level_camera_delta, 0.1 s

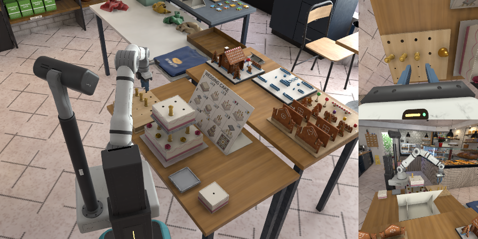R -194 1159 1611, 1 100 0, 55 -1 -84, 38. Base. Camera 1330, 0 66 75, 100 -1 0

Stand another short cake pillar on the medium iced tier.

R499542503501500500500 B500500500
